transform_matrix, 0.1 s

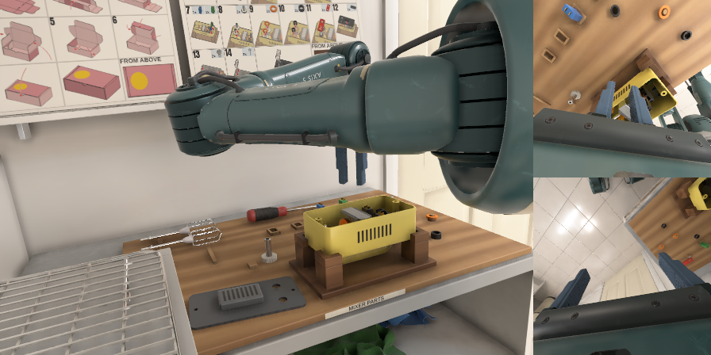R 415 -27 1236, 0 0 -100, 0 100 0, 110. L 402 316 1031, -1 0 -100, -45 -89 1, 24. Base. Camera -270 352 1213, 95 18 -25, 16 -98 -9
right matrix: -1.000 0.000 0.001 0.415 0.000 1.000 0.000 -0.027 -0.001 0.000 -1.000 1.236; gripper: 0.110
left matrix: 0.894 -0.448 -0.008 0.402 -0.448 -0.894 -0.005 0.316 -0.005 0.008 -1.000 1.031; gripper: 0.024
base: 0.000 0.000 0.000

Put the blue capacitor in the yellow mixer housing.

right matrix: -1.000 0.000 0.000 0.416 0.000 1.000 0.001 -0.027 0.000 0.001 -1.000 1.236
left matrix: 0.995 -0.095 -0.002 0.457 -0.095 -0.995 -0.005 0.343 -0.002 0.005 -1.000 1.024
